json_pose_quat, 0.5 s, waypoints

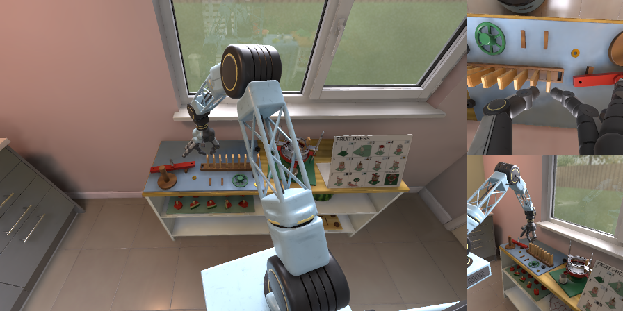R 782 110 155, -2 -4 -100, 26 96 -5, 21, tips 0 -24 175, 30 125 157, 0 20 178, -30 122 159. Camera 17 181 918, 66 -19 -72, -28 -96 0
{"arm": {"position": [0.782, 0.110, 0.155], "rotation": [0.005, -0.131, -0.991, 0.023], "gripper": 0.021, "thumb": [0.000, -0.024, 0.175], "index": [0.030, 0.125, 0.157], "middle": [0.000, 0.020, 0.178], "ring": [-0.030, 0.122, 0.159]}}

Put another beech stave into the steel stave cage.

{"arm": {"position": [0.784, 0.119, 0.152], "rotation": [0.004, -0.131, -0.991, 0.021], "middle": [0.000, 0.021, 0.178], "ring": [-0.030, 0.125, 0.157]}}
